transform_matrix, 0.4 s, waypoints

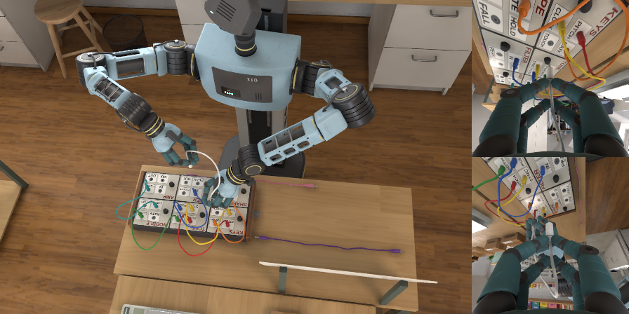R 432 -76 278, 15 62 -77, -97 25 1, 1, tips 19 -9 131, 19 8 131, -19 6 131, -19 -6 131. L 496 -10 159, 34 -53 -78, 84 54 0, 1, tips 19 9 130, 19 -9 130, -19 -6 130, -19 6 130. Base. Camera 962 290 1383, -45 -19 -87, -26 96 -8
right matrix: -0.195 -0.969 0.149 0.432 -0.742 0.245 0.625 -0.076 -0.642 0.012 -0.767 0.278; gripper: 0.001; thumb: 0.019 -0.009 0.131; index: 0.019 0.008 0.131; middle: -0.019 0.006 0.131; ring: -0.019 -0.006 0.131
left matrix: -0.420 0.842 0.340 0.496 0.653 0.540 -0.530 -0.010 -0.630 0.000 -0.776 0.159; gripper: 0.001; thumb: 0.019 0.009 0.130; index: 0.019 -0.009 0.130; middle: -0.019 -0.006 0.130; ring: -0.019 0.006 0.130
base: 0.000 0.000 0.000

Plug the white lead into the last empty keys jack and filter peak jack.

right matrix: -0.244 -0.953 0.180 0.407 -0.727 0.303 0.616 -0.090 -0.641 0.019 -0.767 0.212; gripper: 0.000; thumb: 0.019 0.000 0.127; index: 0.019 -0.006 0.124; middle: -0.019 -0.007 0.125; ring: -0.019 0.007 0.125
left matrix: -0.481 0.797 0.366 0.498 0.662 0.604 -0.444 -0.014 -0.575 0.029 -0.818 0.118; gripper: 0.000; thumb: 0.019 0.001 0.127; index: 0.019 0.004 0.125; middle: -0.019 0.005 0.124; ring: -0.019 -0.005 0.124
